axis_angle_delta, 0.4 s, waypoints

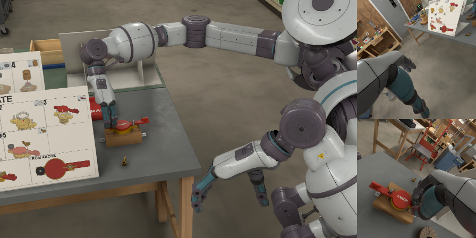R 839 -95 83, -1 2 -100, -24 97 2, 19, tips 21 38 153, 34 77 154, 9 77 153. L 479 496 265, 0 0 -100, -100 0 0, 119, tips 21 14 152, 30 -130 154, 6 -130 154. Base. Camera 606 1170 925, -1 -83 -55, -100 1 0

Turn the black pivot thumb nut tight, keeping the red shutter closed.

right position: -0.2 0.1 0.1; rotation: 0.03 -0.01 -1.00 40.5; gripper: 0.4; thumb: 0.2 0.9 -0.2; index: -0.1 -0.5 -0.1; middle: 0.0 -0.2 -0.1
left position: 0.0 0.0 0.0; rotation: 0.88 0.47 0.08 0.1
